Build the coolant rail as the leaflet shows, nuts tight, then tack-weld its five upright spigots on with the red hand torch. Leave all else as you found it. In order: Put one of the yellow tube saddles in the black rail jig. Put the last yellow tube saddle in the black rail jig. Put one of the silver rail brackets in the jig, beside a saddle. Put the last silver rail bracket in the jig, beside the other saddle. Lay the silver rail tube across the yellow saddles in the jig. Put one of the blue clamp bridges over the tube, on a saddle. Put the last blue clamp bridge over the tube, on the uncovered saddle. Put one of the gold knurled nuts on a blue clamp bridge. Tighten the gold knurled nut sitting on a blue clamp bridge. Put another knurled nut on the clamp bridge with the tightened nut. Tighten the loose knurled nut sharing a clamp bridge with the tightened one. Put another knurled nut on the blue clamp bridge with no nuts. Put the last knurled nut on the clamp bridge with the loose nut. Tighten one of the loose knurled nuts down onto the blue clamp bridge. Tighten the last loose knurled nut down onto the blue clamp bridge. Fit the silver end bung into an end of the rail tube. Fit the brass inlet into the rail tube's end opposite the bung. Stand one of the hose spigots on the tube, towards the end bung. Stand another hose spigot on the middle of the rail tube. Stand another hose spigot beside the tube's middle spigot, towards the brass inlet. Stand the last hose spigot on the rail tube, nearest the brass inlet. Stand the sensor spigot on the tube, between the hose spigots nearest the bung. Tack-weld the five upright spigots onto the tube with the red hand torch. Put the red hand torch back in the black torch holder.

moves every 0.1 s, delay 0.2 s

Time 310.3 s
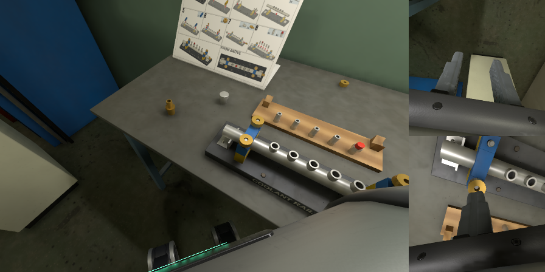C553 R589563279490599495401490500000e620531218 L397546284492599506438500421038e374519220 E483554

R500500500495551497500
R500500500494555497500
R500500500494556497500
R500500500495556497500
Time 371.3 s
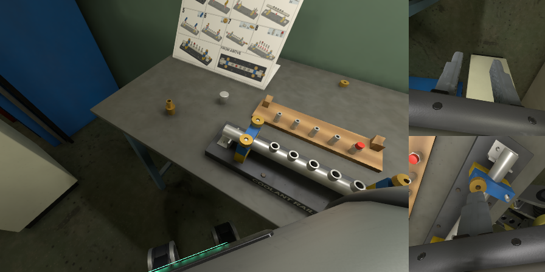C553 R589560279493600496518497402000e616515214 L397546284492599506438500421038e374519220 E483554

R500500500496556498500e494486497
R500500500496543498500e499495500
R500500500498520499500
hold
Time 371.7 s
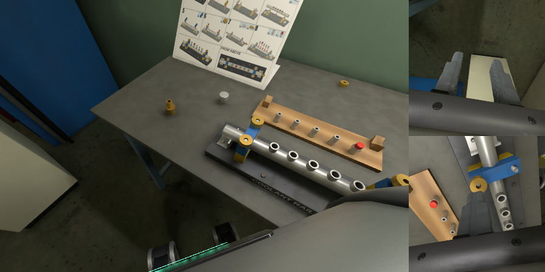C553 R589560279492600496432492427000e615511213 L397546284492599506438500421038e374519220 E483554

hold
R500500500500500500500
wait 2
R500500500500500500536
hold
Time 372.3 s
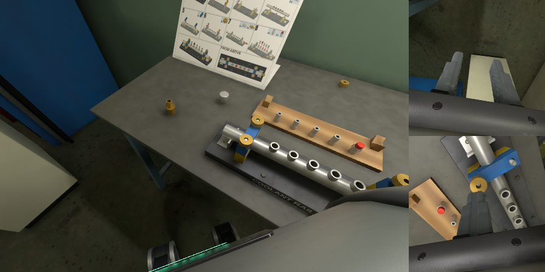C553 R589560279493600496425492435000e615511213 L397546284492599506438500421038e373519220 E483554

hold
hold
R500500500501487501500e503508502
R500500500503464502500
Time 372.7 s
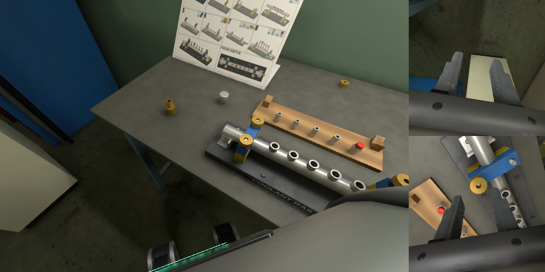C553 R589560279493600496425492435036e615511213 L397546284492599506438500421038e373519220 E483554

R500500500504449502500e508522507
R500500500504445502500
R500501500504444502500e508525510
R500501500504444502500
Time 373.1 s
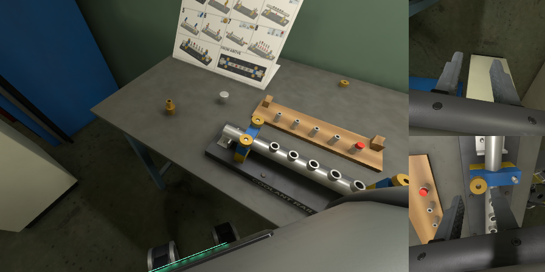C553 R589560279492600496473494404036e617518214 L397546284492599506438500421038e373519220 E483554

R500500500504445502500e504513504
R500500500504445503500e502507502
R500500500504444503500e500500501
R500500500505444502500e500502500
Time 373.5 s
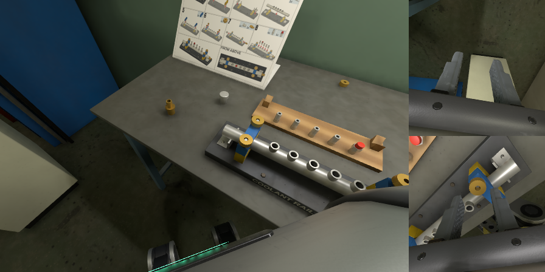C553 R589560279493600496555500416036e620526218 L397546284492599506438500421038e374519220 E483554

R500500500505444502500e499499499
R500500500504444503500e500499500
R500500500504445503500e500500500
R500500500505445502500e499500500
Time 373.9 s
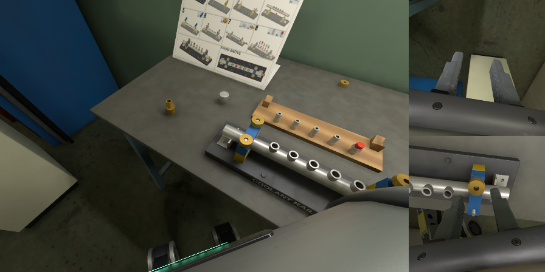C553 R589560279493600496597506477036e620527218 L397546284492599506438500421038e373519220 E483554

R500500500505444502500e500502501
R500500500504444502500e500499501
R500500500504444503500e501502501
R500500500504444503500e500501501
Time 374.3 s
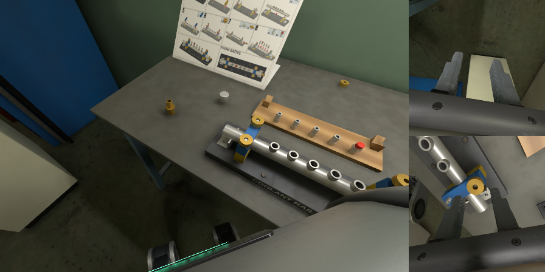C553 R589560279493600496574508567036e620527218 L397546284492599506438500421038e374519220 E483554

R500500500504445502500e500498500
R500500500504445502500e500498499
R500500500505444503500e498497498
R500500500504444503500e500500500
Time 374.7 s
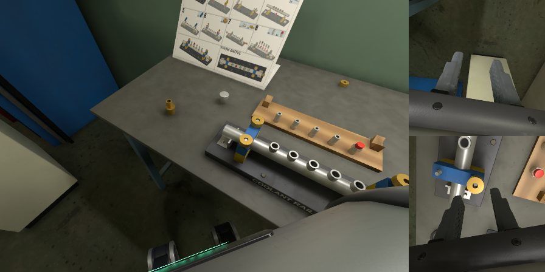C553 R589560279493600495498504600036e620527218 L397546284492599506438500421038e374519220 E483554

R500500500504444502500e501502502
R500500500504444502500e500498498
R500500500504444503500
R500500500504444503500
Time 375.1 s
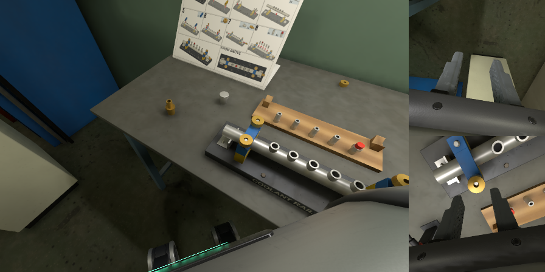C553 R589560279493600496423497563036e620527218 L397546284492599506438500421038e373519220 E483554

R501500500504457502500
R500500500502480500500
R500500500500496500464
hold
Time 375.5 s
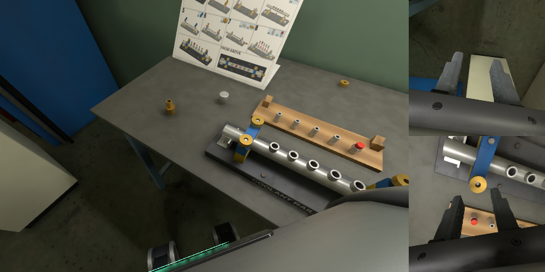C553 R589560279492600496400492498036e621531220 L397546284492599506438500421038e373519220 E483554

R500500500500500500500
hold
R500500500499513499500
R500500500497536498500
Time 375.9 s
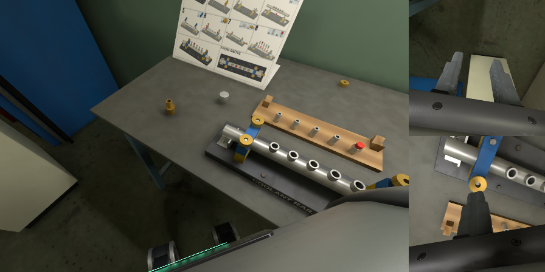C553 R589560279492600496400492497000e621531220 L397546284492599506438500421038e373519220 E483554

R500500500496551498500
R500500500496555498500
R500500500496556498500
R500500500496556498500
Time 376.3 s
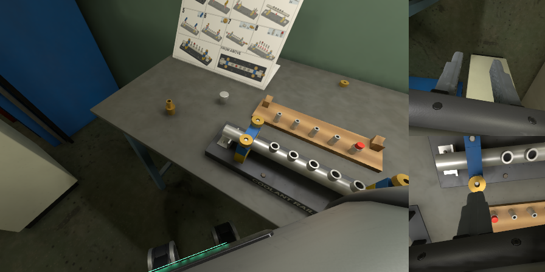C553 R589560279493600495415496552000e620526218 L397546284492599506438500421038e374519220 E483554

R500500500496556498500
R500500500496556497500e496488496
R500500500496555497500e498494498
R500500500496555498500e499499499
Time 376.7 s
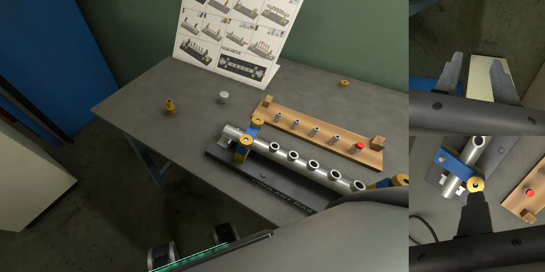C553 R589560279492600496484503599000e617516214 L397546284492599506438500421038e374519220 E483554

R500500500496556498500e500502500
R500500500496556498500e499499500
R500500500496556498500e499499500
R500500500496556498500e500502500
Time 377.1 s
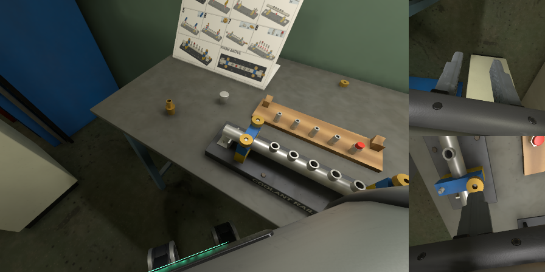C553 R589560279492600496564508577000e616515214 L397546284492599506438500421038e373519220 E483554

R500500500496556497500e500500501
R500500500495556497500e502502502
R500500500495555498500e500499500
R500500500496555498500e499499499
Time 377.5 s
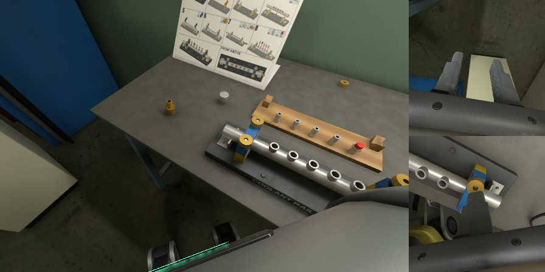C553 R589561279493600496600507501000e616515214 L397546284492599506438500421038e373519220 E483554

R500499500496556497500e501502500
R500500500496556497500e499497500
R500501500495556498500e500499500
R500500500496556498500e500502501
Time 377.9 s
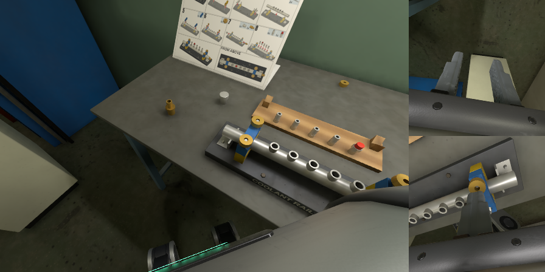C553 R589560279493600496566502425000e616515214 L397546284492599506438500421038e373519220 E483554

R500500500496556498500e500502500
R500500500496556498500e499499501
R500500500495555497500e498491499
R500500500495555497500e495484497
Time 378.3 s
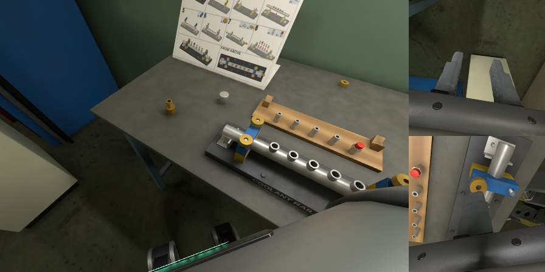C553 R589560279492600496486495401000e616515213 L397546284492599506438500421038e373519220 E483554

R500500500497543498500e495489497
R500500500499520500500
R500500500499505500500
hold
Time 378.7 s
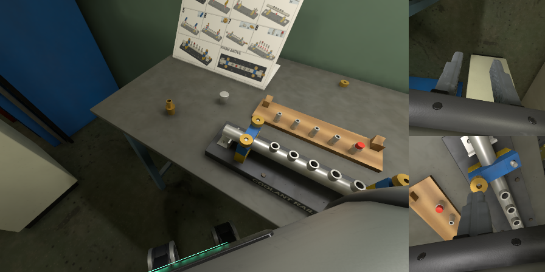C553 R589560279493600496426492434000e614510213 L397546284492599506438500421038e374519220 E483554

hold
R500500500501500500536
hold
hold
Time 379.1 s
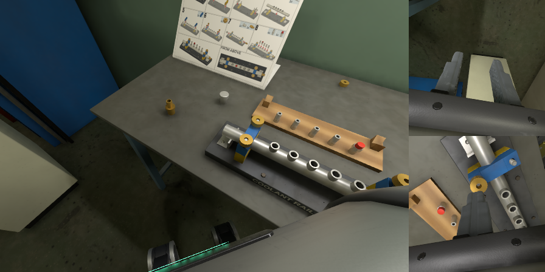C553 R589560279493600495425491435000e614509213 L397546284492599506438500421038e374519220 E483554

hold
R500500500500487501500
R500500500502466502500e507515504
R500500500504452502500
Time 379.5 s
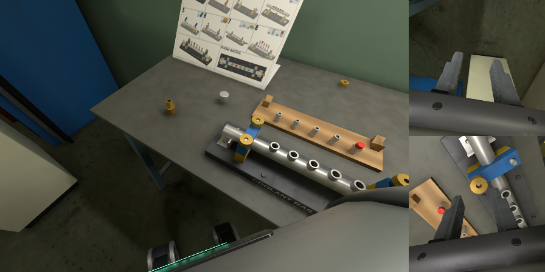C553 R589560279493600496426492433036e614510212 L397546284492599506438500421038e374519220 E483554

R500501500504447502500e509524506
R500501500504447502500
R500500500504447502500e507523509
R500499500504447502500
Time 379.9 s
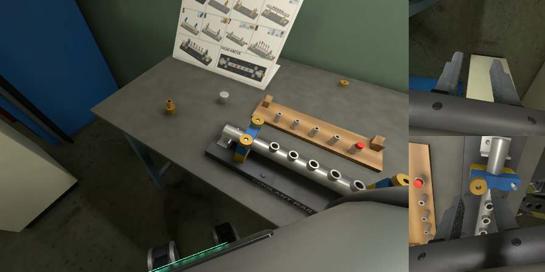C553 R589561279492600496490495401036e617518215 L397546284492599506438500421038e374519220 E483554

R500500500504447502500
R500500500504447502500e502508503
R500500500504447502500e500500501
R500500500504447502500e500499499
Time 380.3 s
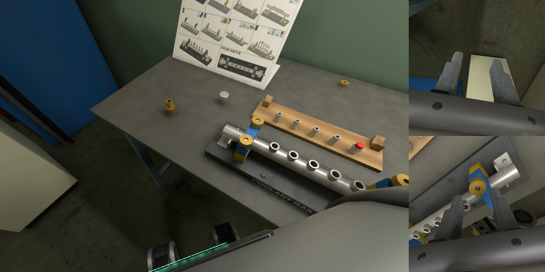C553 R589561279492600496558501418036e620527218 L397546284492599506438500421038e373519220 E483554

R500500500504447503500e499497497
R500500500504447503500
R500500500504447502500e501503501
R500500500504447502500e500500501
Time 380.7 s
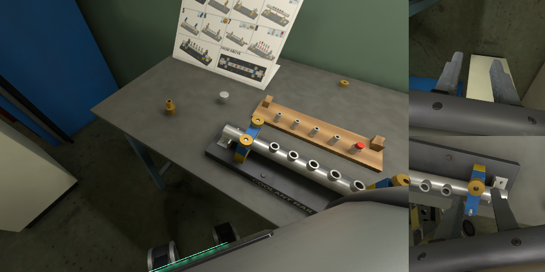C553 R589561279492600496600508496036e620527218 L397546284492599506438500421038e373519220 E483554

R500500500504447502500e500498498
R500500500504447503500e499497498
R500500500504447503500e500500499
R500500500504447502500e501503501
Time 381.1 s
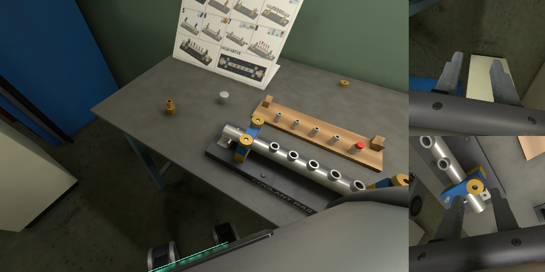C553 R589561279493600496570508571036e620527218 L397546284492599506438500421038e374519220 E483554

R500500500504446502500e501502502
R500500500504446502500e500499498
R500500500504447503500e500500500
R500500500503459502500e500500499
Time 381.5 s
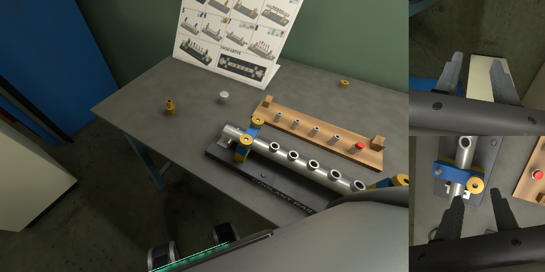C553 R589560279493600495506505600036e620528218 L397546284492599506438500421038e373519220 E483554

R500500500502481501500
R500500500500496500464
R500500500500500500500
hold
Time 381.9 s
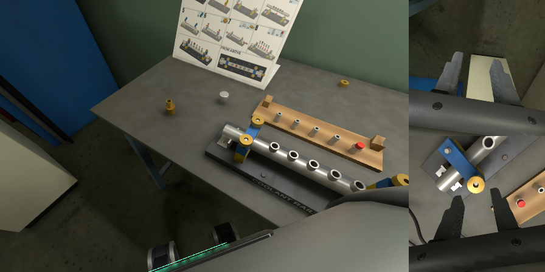C553 R589560279492600496450500587036e620527218 L397546284492599506438500421038e374519220 E483554

hold
R500500500499512499500
R500500500497534499500
R500500500496549498500
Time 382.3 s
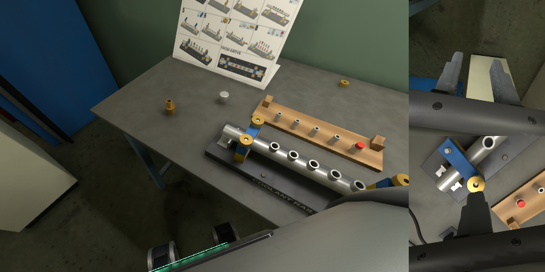C553 R589560279492600496453500588000e620527218 L397546284492599506438500421038e373519220 E483554

R500500500496553498500
R500500500496553498500
R500500500496553497500e494482494
R500500500496553497500e498494498
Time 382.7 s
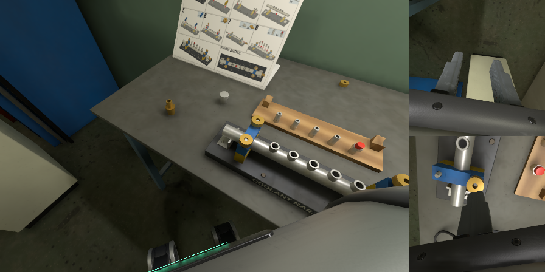C553 R589561279492600495523506597000e618519215 L397546284492599506438500421038e374519220 E483554

R500500500496553498500e500501499
R500500500496553498500e500500499
R500500500496554498500e499499500
R500500500496554497500e499497499
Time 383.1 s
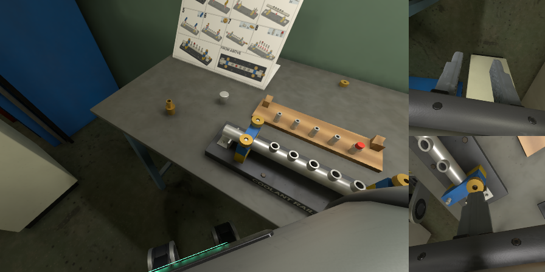C553 R589561279492600496587509549000e616515214 L397546284492599506438500421038e373519220 E483554

R500500500496553497500e500500500
R500500500496553498500e500501500
R500500500496553498500e500500499
R500500500496553498500e500501500
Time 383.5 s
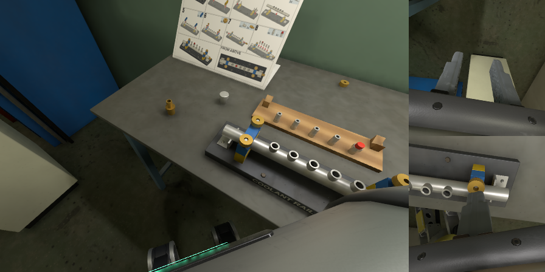C553 R589560279493600496598506479000e616514214 L397546284492599506438500421038e374519220 E483554

R500500500496553498500e499499500
R500500500496554497500e500499500
R500500500495554497500e501499501
R500500500496553498500e500501501
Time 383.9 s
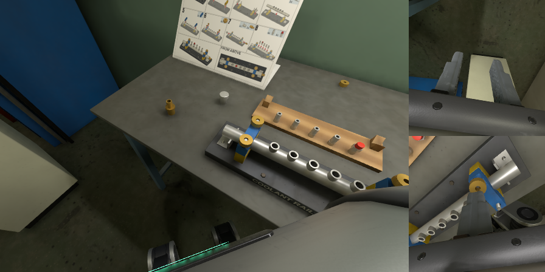C553 R589561279492600496542500409000e616514213 L397546284492599506438500421038e373519220 E483554

R500500500496553498500e501504501
R500500500496553498500e498495499
R500500500496553498500
R500500500497541498500e493482497
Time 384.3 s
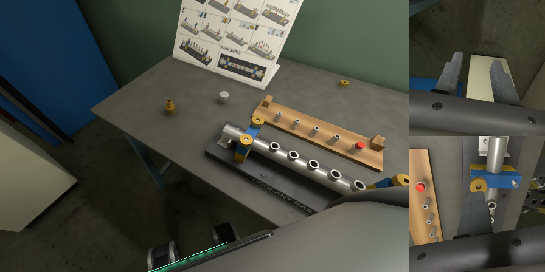C553 R589561279492600496462493408000e616515214 L397546284492599506438500421038e373519220 E483554

R500500500498519499500
R500500500499505500500
hold
hold
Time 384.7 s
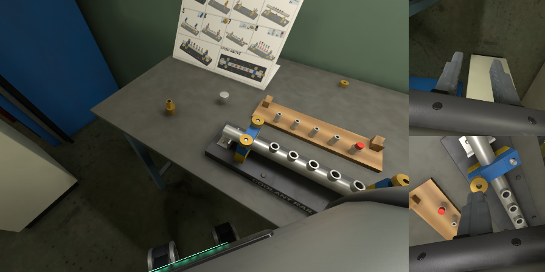C553 R589561279493600496424491436000e614509213 L397546284492599506438500421038e373519220 E483554

R500500500500499500538
hold
hold
hold
hold
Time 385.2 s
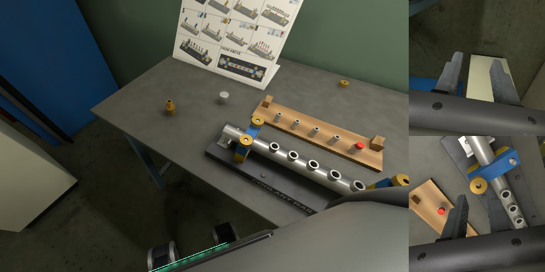C553 R589561279493600495424491436025e614509213 L397546284492599506438500421038e373519220 E483554

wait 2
R499494499
R499489499
R500495500501500499500
hold
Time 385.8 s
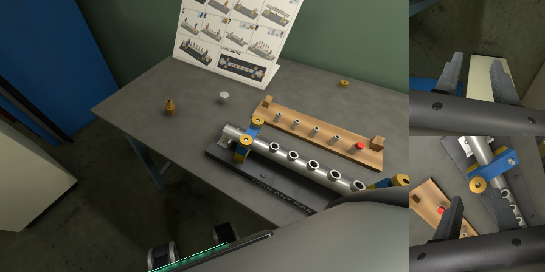C553 R589559279493600495424491435038e614509213 L397546284492599506438500421038e373519220 E483554

hold
hold
R501502500
hold
R500501501
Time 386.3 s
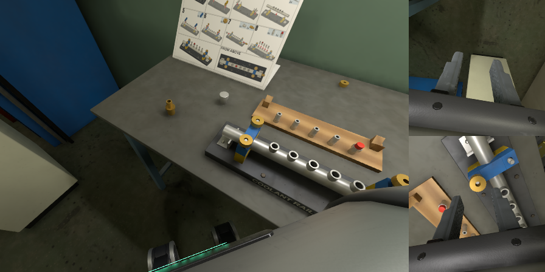C553 R589558279493600496424493435038e614508212 L397546284492599506438500421038e373519220 E483554

hold
R500500500
hold
R500500500500500500497
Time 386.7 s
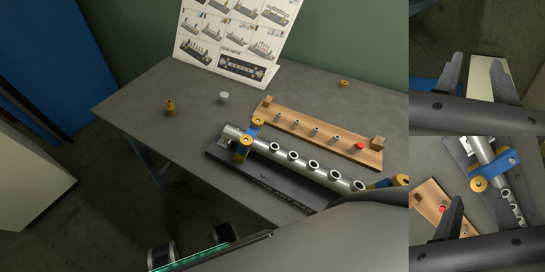C553 R589559279493600496424493435038e614508212 L397546284492599506438500421038e373519220 E483554

hold
R500500500500497500500
R500500500502477501500e505513502
R500500500503455502500
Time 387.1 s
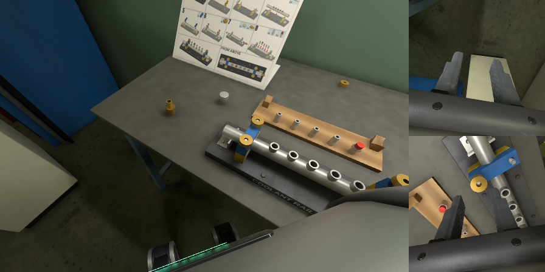C553 R589559279494600496424493435035e614508212 L397546284492599506438500421038e373519220 E483554

R500501500503446502500e511526507
R500501500504444502500
R500500500504444502500
R500500500504444501500e507522510
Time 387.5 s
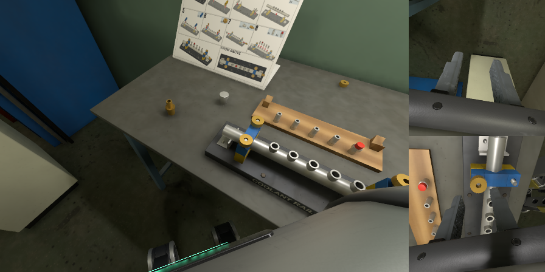C553 R589559279493600496471494405035e617516214 L397546284492599506438500421038e373519220 E483554

R500500500504444502500
R500500500503445502500e503508504
R500500500503445502500e501500502
R500500500504444502500e500501501
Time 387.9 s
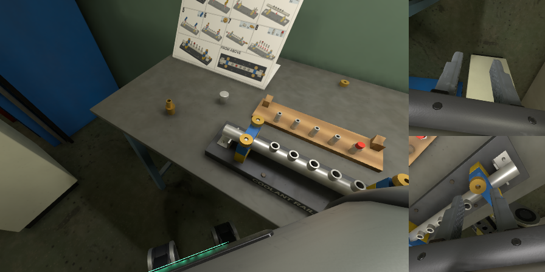C553 R589559279493600497554501416035e620526218 L397546284492599506438500421038e374519220 E483554

R500500500504444502500e500501499
R500500500504445502500e500500498
R500500500504445502500e499499500
R500500500504444502500e499498500
